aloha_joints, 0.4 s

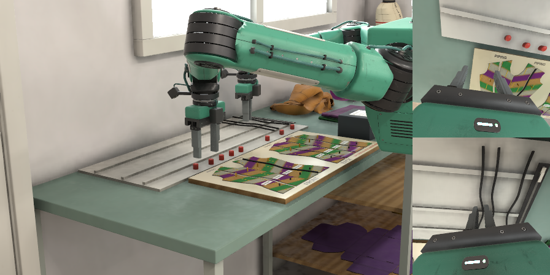R joints 91 40 -98 78 -88 83 -151, 694 -276 48, 0 0 -100, 17 -99 0, 14. L joints 116 50 -123 115 99 -72 53, 525 258 89, 1 0 -100, -9 -100 0, 62. Torso joints 501. Base. Camera -311 1580 532, 52 -82 -25, -85 -53 -2
[2.024, 0.877, -2.146, 2.004, 1.735, -1.258, 0.925, 0.57, 1.589, 0.692, -1.712, 1.368, -1.532, 1.444, -2.637, 0.13, 0.501, 0.000, 0.000, 0.000]

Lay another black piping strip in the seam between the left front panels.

[2.025, 0.877, -2.146, 2.004, 1.735, -1.258, 0.926, 0.57, 1.567, 0.669, -1.714, 1.326, -1.539, 1.426, -2.655, 0.13, 0.501, 0.000, 0.000, 0.000]
